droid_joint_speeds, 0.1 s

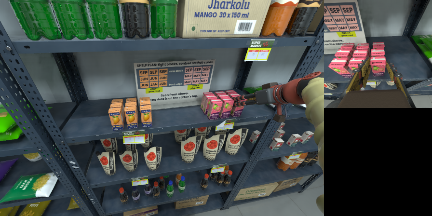R joints 47 -27 38 80 46 55 -63, 529 -291 92, 81 -1 -59, 0 -100 1, 50. Torso joints 30. Base. Head -10 32. Camera 61 174 394, 83 -15 -53, -17 -98 0

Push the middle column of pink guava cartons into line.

[0.08, -0.07, -0.04, 0.02, 0.00, 0.12, 0.00, 0.62, 0.000, 0.000, 0.000, 0.00, 0.00, 0.00]
